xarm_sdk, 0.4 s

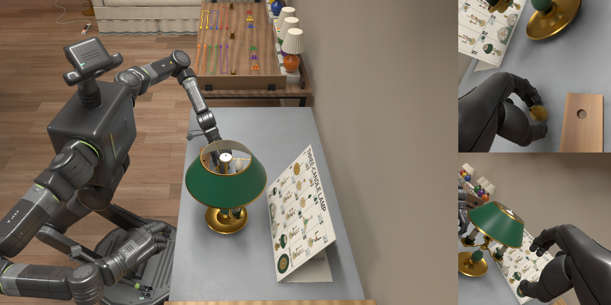R 331 -374 340, 35 54 -76, 41 64 65, 49, tips 15 15 124, 24 79 125, 6 78 125, -10 40 66, -22 39 60. L 380 235 24, 0 0 -100, -73 68 0, 34, tips 15 -22 124, 24 -72 125, 6 -72 125, -10 -40 66, -21 -39 59. Base. Camera 612 -890 1197, -12 72 -69, 99 16 0
right.set_servo_cartesian([331.1, -373.6, 340.2, 139.8, 0.0, 147.3])
right.set_gripper_position(433)
right.move_thumb(15.0, 14.8, 124.0)
right.move_index(23.6, 78.9, 125.1)
right.move_middle(6.3, 78.5, 125.3)
right.move_ring(-9.9, 40.0, 65.6)
right.move_little(-21.6, 38.8, 59.6)
left.set_servo_cartesian([380.4, 234.9, 24.0, 179.9, 0.3, -132.7])
left.set_gripper_position(304)
left.move_thumb(14.7, -22.3, 124.2)
left.move_index(23.5, -71.6, 125.1)
left.move_middle(5.8, -71.6, 125.1)
left.move_ring(-9.8, -40.2, 66.4)
left.move_little(-20.9, -39.1, 59.3)
base.move(0.0, 0.0, 0.0)

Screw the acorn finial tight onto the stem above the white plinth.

right.set_servo_cartesian([331.0, -373.6, 340.3, 139.8, 0.0, 147.3])
right.move_thumb(15.1, 15.0, 124.0)
right.move_index(23.5, 78.5, 125.1)
right.move_middle(6.3, 78.2, 125.2)
right.move_ring(-9.9, 40.0, 65.7)
right.move_little(-21.4, 38.8, 59.6)
left.set_servo_cartesian([380.6, 234.6, 24.5, 179.9, 0.3, -132.9])
left.set_gripper_position(209)
left.move_thumb(14.8, -28.0, 124.2)
left.move_index(23.6, -65.8, 125.1)
left.move_middle(6.3, -64.3, 125.2)
left.move_ring(-9.9, -40.5, 66.3)
left.move_little(-21.5, -39.1, 58.9)
base.move(0.0, -0.1, 0.0)
